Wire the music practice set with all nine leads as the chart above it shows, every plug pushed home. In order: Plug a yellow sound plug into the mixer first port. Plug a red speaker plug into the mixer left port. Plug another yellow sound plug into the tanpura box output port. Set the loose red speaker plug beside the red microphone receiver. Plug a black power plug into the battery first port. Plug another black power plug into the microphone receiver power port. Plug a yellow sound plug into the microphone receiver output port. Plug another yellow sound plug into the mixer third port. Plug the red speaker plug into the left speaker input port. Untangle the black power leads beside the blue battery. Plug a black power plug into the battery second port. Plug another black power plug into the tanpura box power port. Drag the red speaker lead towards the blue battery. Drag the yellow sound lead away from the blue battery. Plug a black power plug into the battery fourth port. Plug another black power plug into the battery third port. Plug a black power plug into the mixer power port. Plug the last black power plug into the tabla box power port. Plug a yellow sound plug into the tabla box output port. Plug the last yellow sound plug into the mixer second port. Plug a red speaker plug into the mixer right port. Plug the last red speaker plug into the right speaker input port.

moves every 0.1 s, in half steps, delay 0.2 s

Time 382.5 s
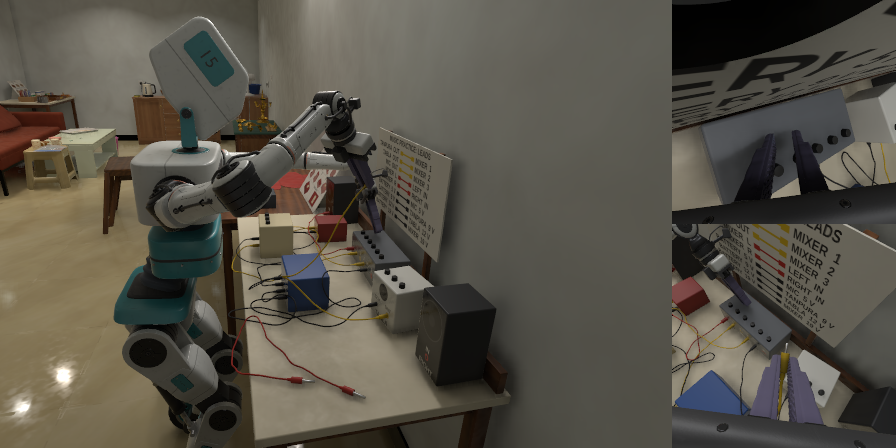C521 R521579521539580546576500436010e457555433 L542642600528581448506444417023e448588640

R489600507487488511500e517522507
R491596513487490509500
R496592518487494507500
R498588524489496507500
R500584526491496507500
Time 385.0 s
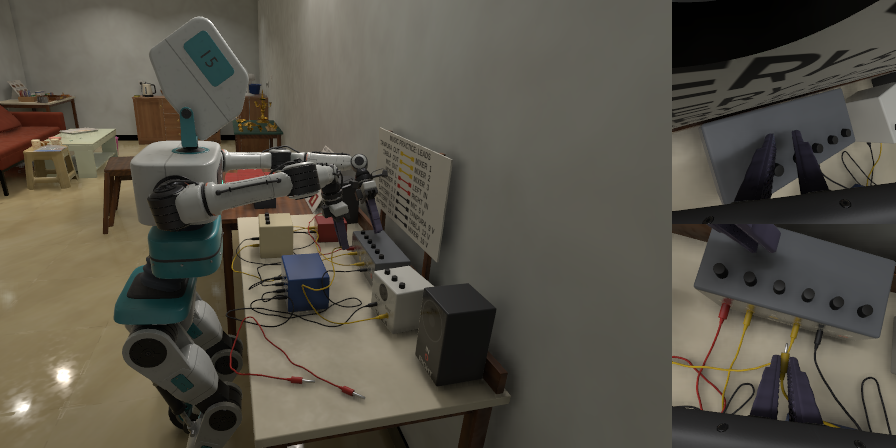C521 R510649580525597507531499405010e479568499 L542642600528581448506444417023e448588640

R529556513
R520528504502500500500
R508510499
hold
hold
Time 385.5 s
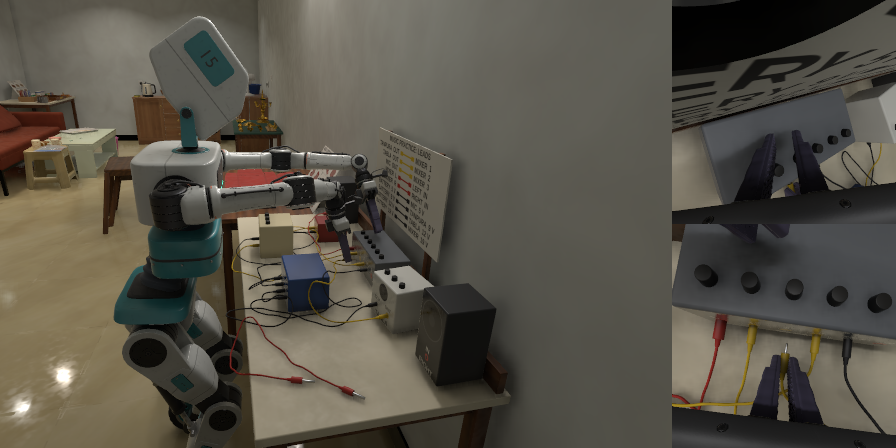C521 R514664586525597506523500403010e476580512 L542642600528581448506444417023e448588640

R507500505500500498500 L500514500
R513498513500500496500 L498526500
R517500513 L498528500
R517500507 L500524502
R516500505 L500524500
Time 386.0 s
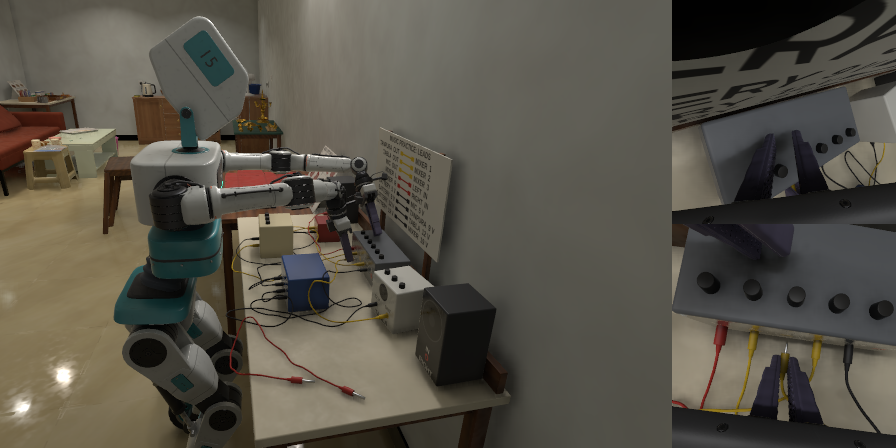C521 R516664587527596506524500403010e476580513 L541645600528581448506444417023e448589640

R516502505 L500524500502500502500
hold
R510500501
hold
hold
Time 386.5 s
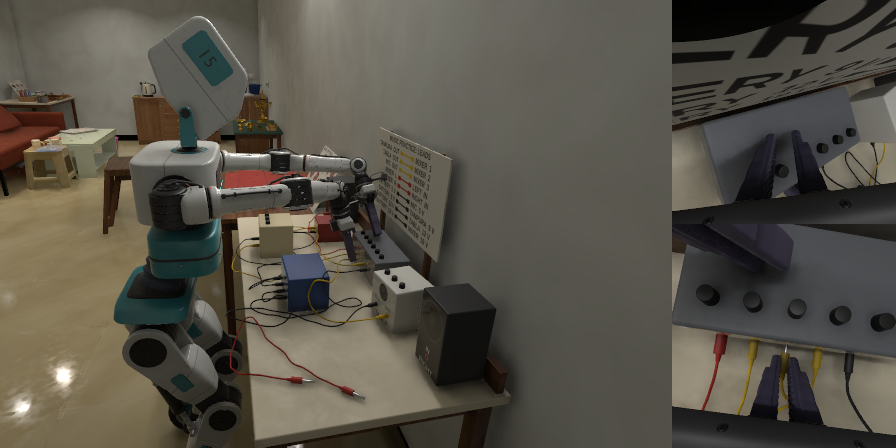C521 R519664588526596506524500403010e474582516 L541645600529580448506444417022e447590640

R520498504502500496500 L498524500
R531498507 L496524500
R529500505503502492500
R524500504503500490500 L496524498
R524498504502500496500
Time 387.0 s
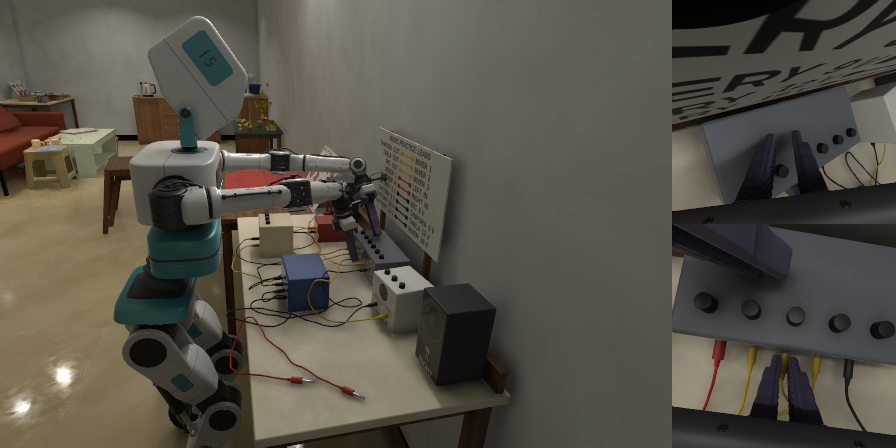C521 R520664588526596506523500403010e474583517 L541645600529580448506444417022e447590640

R522496504500500504500
R520498502
R516500503501500492500
hold
hold
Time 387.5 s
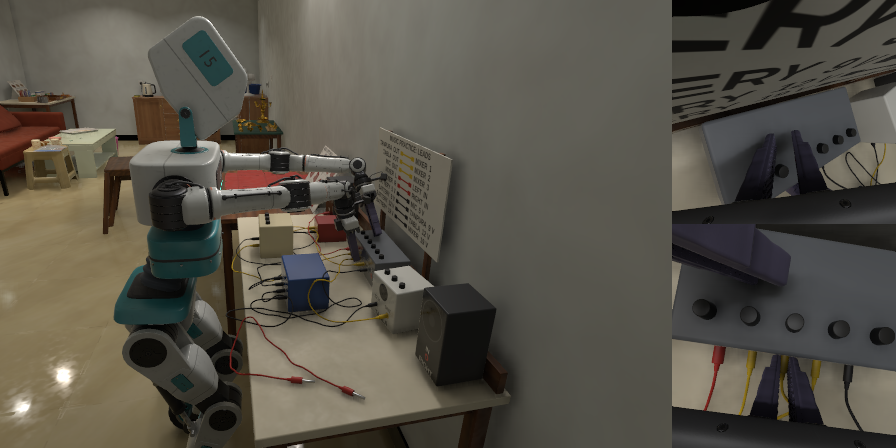C521 R521664588526596506524500403010e473584518 L541645600530580448505444417022e447590641

R506498499502500498500 L498524500
R498498496502500500500
R496498496e503488492 L500524500e501508494
Le503504494
hold
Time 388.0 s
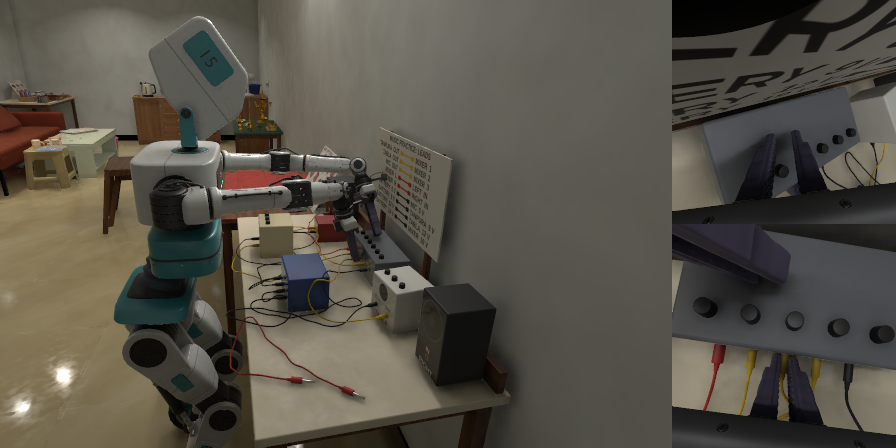C521 R521664588527596507524501403010e474583517 L541645600529580448506444417022e447590640

hold
hold
R496498496498502500515
hold
hold
R496498496498500502500
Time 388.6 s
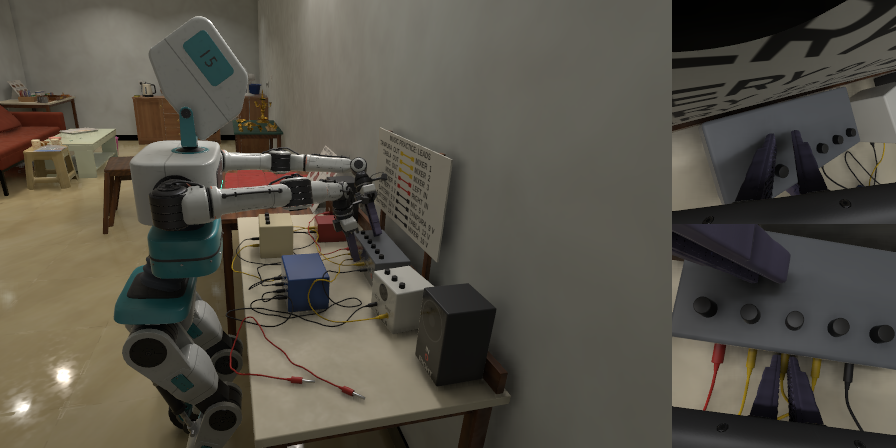C521 R521664588527596507524501403010e474582516 L541645600528580448506444417022e447590640

hold
hold
R500500500 L500520500
R493482493500502500500 L500502500
R488462479500504500500 L500478498
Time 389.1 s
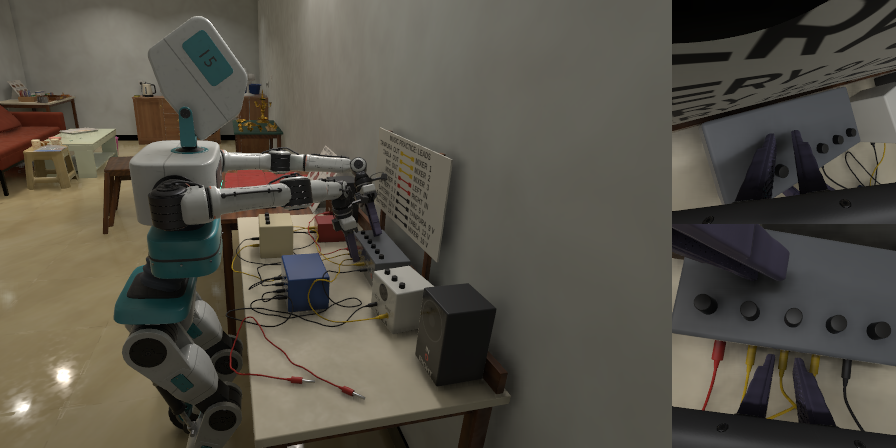C521 R521664588527596507524500403025e474582516 L541645600529580448506444417022e447590640

R487452441500508500500 L499454494506500499500
R484456405500512502500 L503444484514500497500
R488470383500516502500e520450390 L509468461532502495500
R493484374498518502500 L513496443548504496500
R493492372498518502500 L513508447544502494500
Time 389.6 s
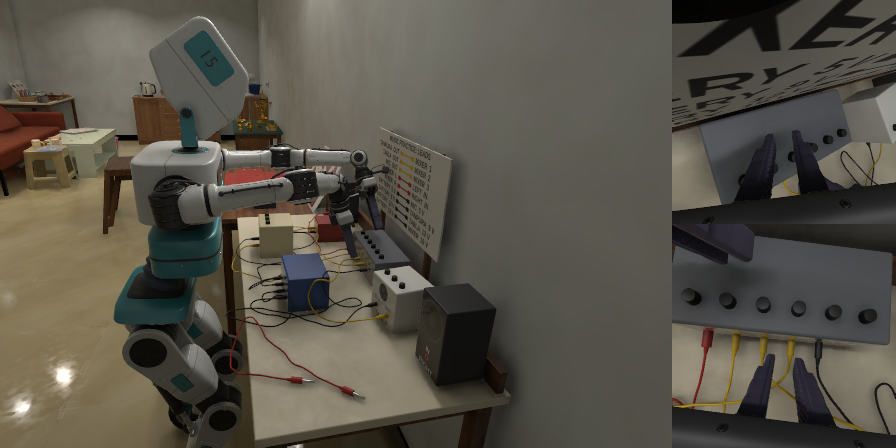C521 R517654576527596505518500402025e479573502 L542637599529583452506449414023e448585640

R495496372498518502500 L509506463532502493500e517470460
R495496374498518502500 L505504484516502497500
R495496372498518502500e481486395
R495496372500520502500e471484396 L500502500
R497496374500520502500
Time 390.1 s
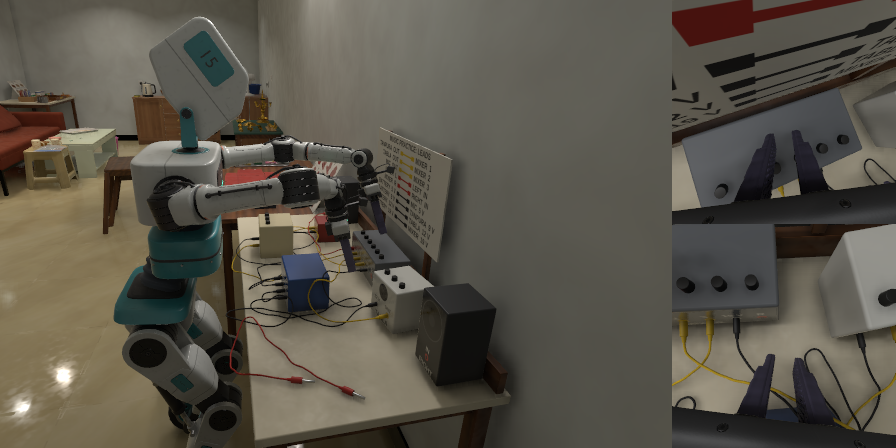C521 R515651542528596501502500400025e479565471 L544637588532593480502478402023e453576629

R497496372498518502500
R495496372498518502500
R495494374498518502500e446506412
R495494374498518502500e438508415
R495494374498518500500e433516420
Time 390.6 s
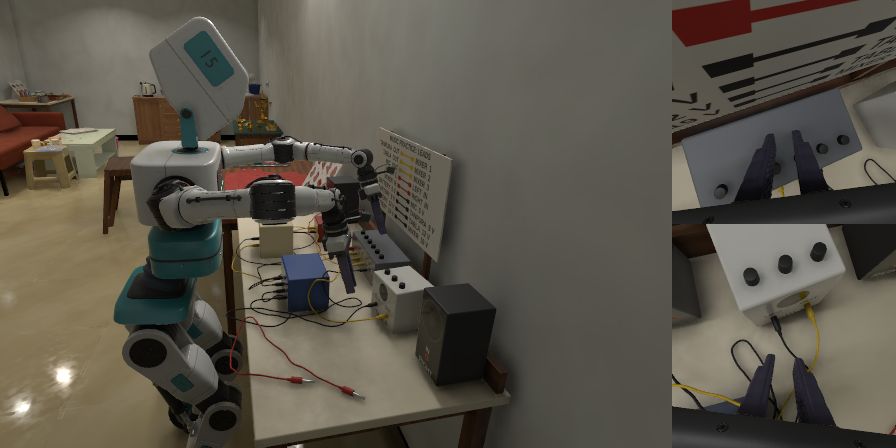C521 R514650507527596497484501401025e468565442 L544637588532593480502478402023e453576629

R495496374498518500500e429522426
R495496374498518502500e428524434
R495494376498518502500
R495498374498518500500
R495504376498518500500
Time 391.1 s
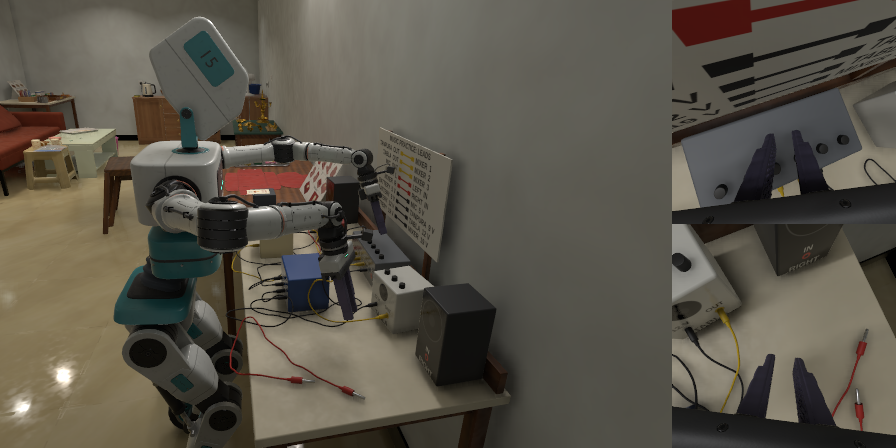C521 R512648472525597492468501405025e448570420 L544637588532593480502478402023e453576629

R496520382498518500500
R497534396498516500500
R496542434
R500542472498504500500
R499528494
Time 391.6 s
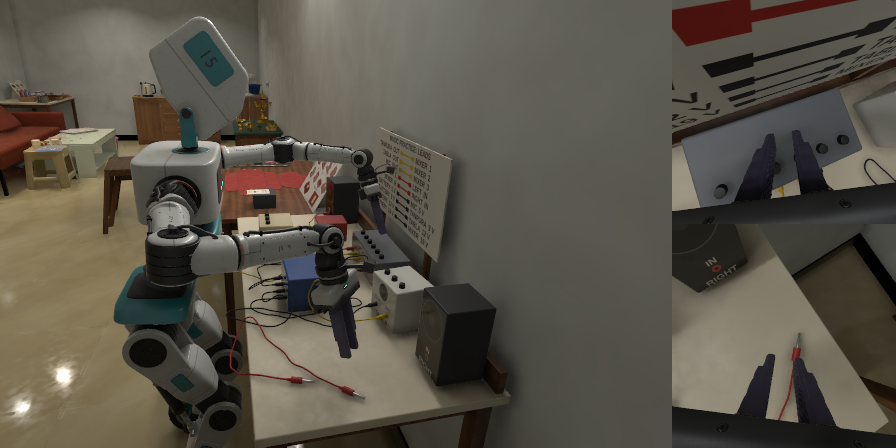C521 R511652440523597488453500412025e431580410 L544637588532593480502478402023e453576629

hold
R500500500
hold
R500502500
R500518500
R500538500
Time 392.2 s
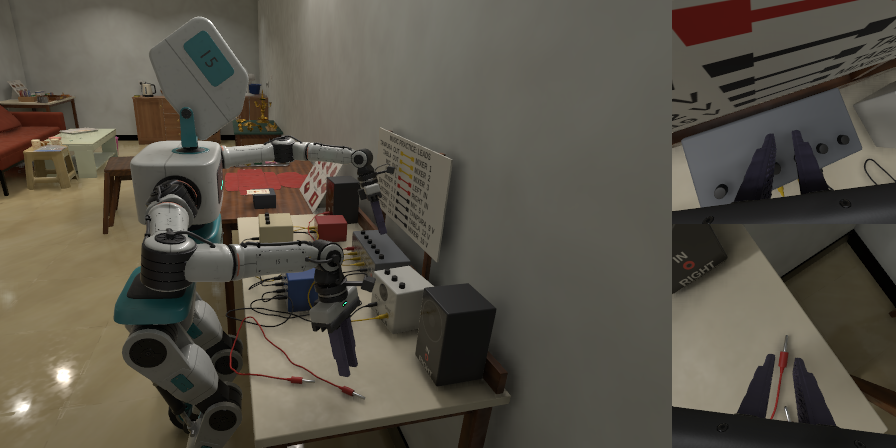C521 R511658436523597487452500413025e430581409 L544637588532593480502478402023e453576629

R500552498500502500500
R500556498
R500546498
R498532500
R498516500
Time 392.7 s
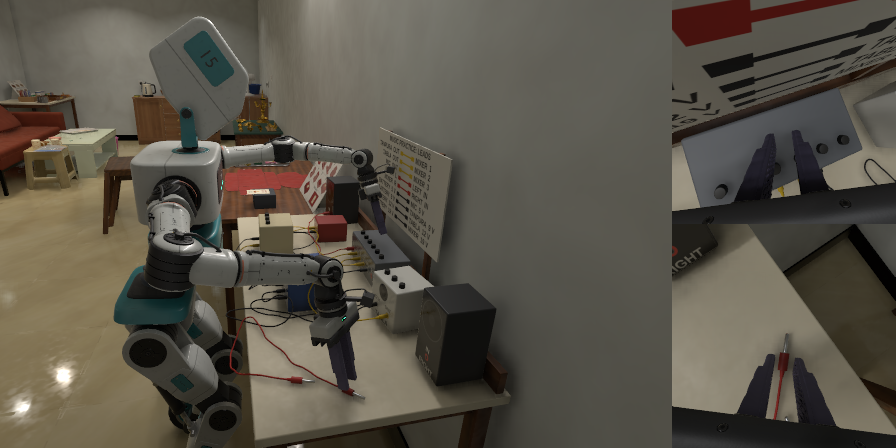C521 R511668435522597487451499413025e432582410 L544637588532593480502478402023e453576629

hold
hold
R500500500500500500474
hold
hold
hold
